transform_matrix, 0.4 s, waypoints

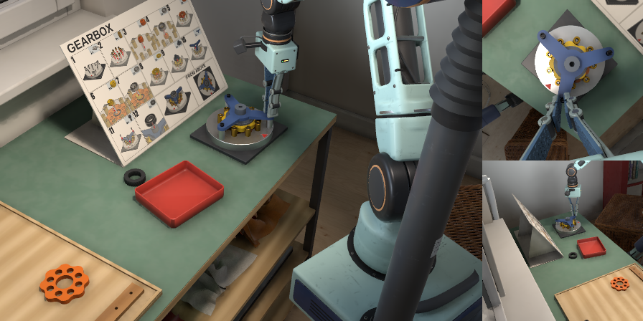R 531 -164 89, 0 0 -100, 96 -27 0, 8. Base. Camera -346 660 903, 59 -50 -63, -62 -78 4
matrix: 0.272 0.962 -0.003 0.531 0.962 -0.272 0.003 -0.164 0.002 -0.004 -1.000 0.089; gripper: 0.008
base: 0.000 0.000 0.000

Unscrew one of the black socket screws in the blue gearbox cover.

matrix: -0.587 0.810 -0.002 0.530 0.810 0.587 0.001 -0.163 0.002 -0.001 -1.000 0.090; gripper: 0.000
